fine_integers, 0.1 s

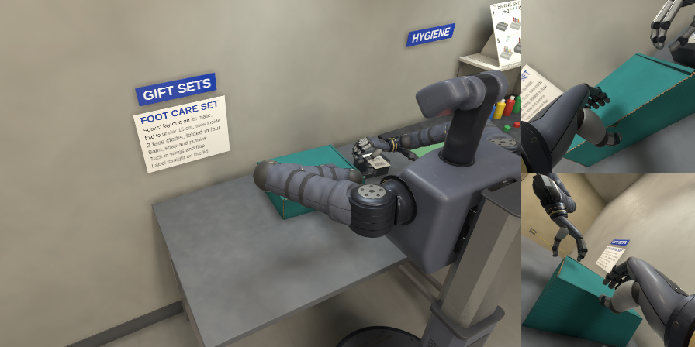R 592 -188 935, 19 77 -61, 15 59 79, 20, tips 15 29 124, 21 64 126, 4 64 125, -12 65 122, -27 67 109. L 518 20 927, 38 -3 -92, -92 9 -38, 66, tips 15 -6 124, 21 -87 125, 4 -88 125, -12 -88 122, -27 -90 109. Base. Camera -423 731 1809, 74 -33 -58, -43 -90 -3
59184,-18800,93490,3399,27064,13311,1993,1458,2931,12442,2068,6435,12565,373,6412,12541,-1233,6517,12193,-2743,6732,10935,51770,1953,92749,-19071,21112,-4169,6610,1512,-637,12429,2094,-8695,12504,438,-8799,12479,-1212,-8850,12154,-2713,-8954,10906,0,0,0

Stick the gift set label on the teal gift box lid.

58915,-19212,94678,5397,27210,13722,2106,1466,2917,12491,2066,6468,12565,371,6431,12549,-1231,6551,12191,-2755,6718,10933,52128,2147,93511,-18978,21589,-3823,6456,1512,-737,12430,2093,-8595,12504,437,-8599,12479,-1229,-8669,12154,-2716,-8935,10946,1,3,1
